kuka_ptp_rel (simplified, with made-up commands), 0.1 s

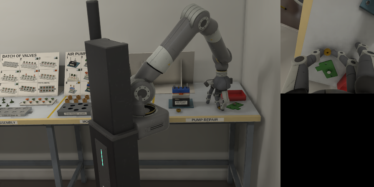R joints 28 37 37 106 -44 56 -62, 590 11 823, -1 0 -100, 33 95 -1, 21, tips 0 -22 175, 30 95 176, 0 22 178, -30 95 177. Torso joints 662. Base. Camera -698 -1167 1521, 51 79 -33, 83 -56 -5

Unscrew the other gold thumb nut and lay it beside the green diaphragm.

GRIP(24.3)
SET_thumb({thumb_x 0.0, thumb_y -1.5, thumb_z 0.1})
SET_middle({middle_x 0.0, middle_y 1.2, middle_z 0.3})
